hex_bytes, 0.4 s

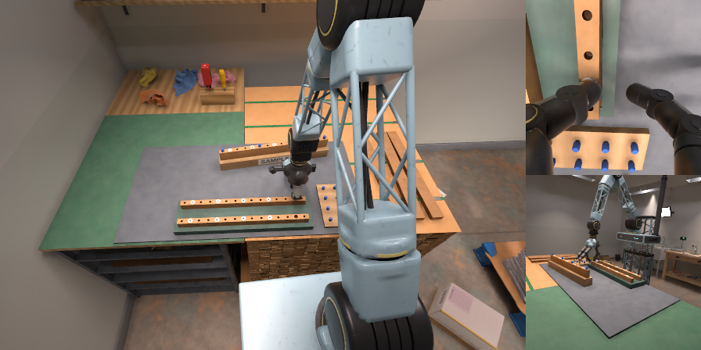R 123 847 568, 0 100 0, -4 0 100, 24, tips 0 -24 175, 30 124 157, 0 23 178, -30 125 157. Camera 939, 0 80 60, 100 0 0

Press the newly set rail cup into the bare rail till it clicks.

802801862800800800D5E8008008008008297E7800800800800800800
